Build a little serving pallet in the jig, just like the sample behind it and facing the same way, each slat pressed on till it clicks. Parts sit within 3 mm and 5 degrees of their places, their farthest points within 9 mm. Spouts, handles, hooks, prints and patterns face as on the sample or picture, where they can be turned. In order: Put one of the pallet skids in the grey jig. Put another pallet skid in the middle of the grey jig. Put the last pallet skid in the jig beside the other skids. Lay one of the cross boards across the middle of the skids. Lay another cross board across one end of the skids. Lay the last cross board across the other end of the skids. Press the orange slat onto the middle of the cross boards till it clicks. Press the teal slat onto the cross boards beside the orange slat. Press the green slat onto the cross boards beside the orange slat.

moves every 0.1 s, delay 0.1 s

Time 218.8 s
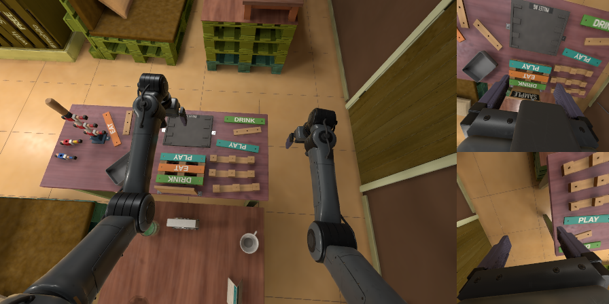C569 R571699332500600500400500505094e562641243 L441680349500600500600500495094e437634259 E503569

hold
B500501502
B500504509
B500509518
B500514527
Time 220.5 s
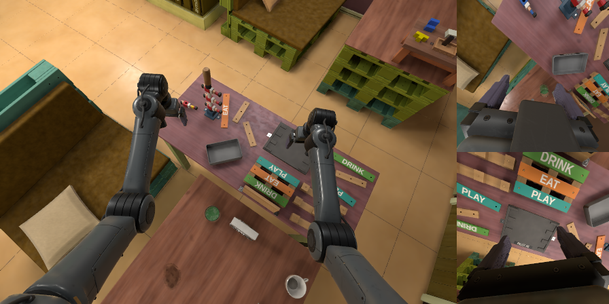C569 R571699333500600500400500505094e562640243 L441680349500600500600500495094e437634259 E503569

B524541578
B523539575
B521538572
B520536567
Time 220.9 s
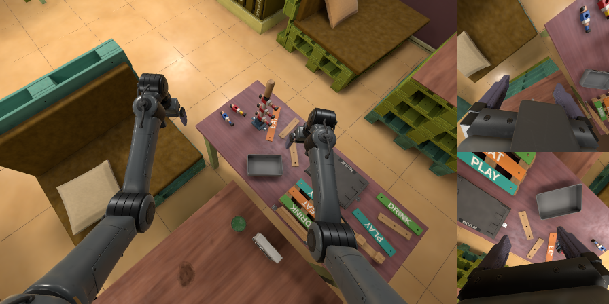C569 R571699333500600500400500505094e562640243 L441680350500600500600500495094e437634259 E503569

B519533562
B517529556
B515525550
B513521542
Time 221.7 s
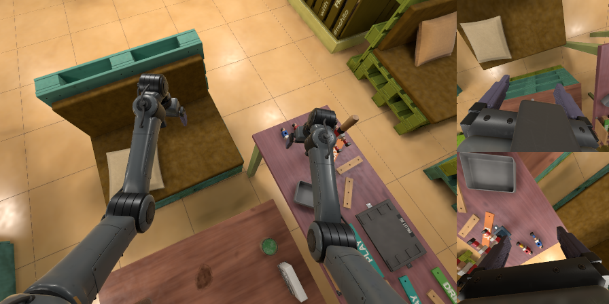C569 R571699333500600500400500505094e562640243 L440680349500600500600500495094e437634259 E504569

hold
hold
hold
hold
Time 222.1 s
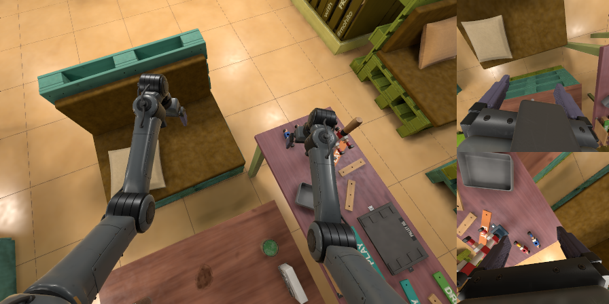C569 R571699332500600500400500505094e562640243 L441680349500600500600500495094e437634259 E503569

hold
E492499
E471497
E440493
E408490
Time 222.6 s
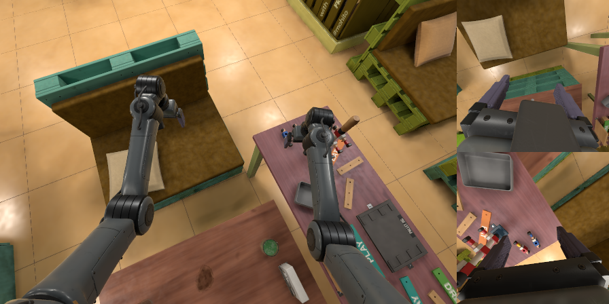C569 R564699337500600500400500498094e561641247 L433680345500600500600500502094e435634255 E500568

E380487
E361485
E351483
E352483
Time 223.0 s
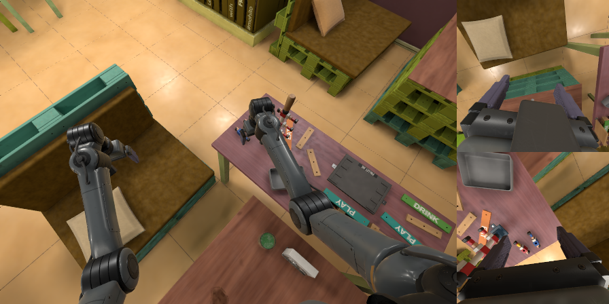C565 R504700356500600500414500449094e546642275 L386681297500600500586500552094e433635220 E470565

E363485
E385487
E415491
E450494
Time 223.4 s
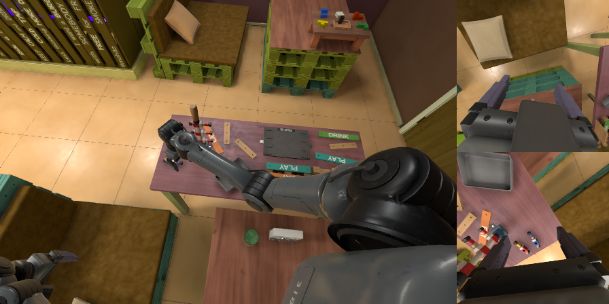C562 R436702338500600500456500410094e515643294 L369683224500600500543500590094e451636186 E436561

hold
hold
hold
hold
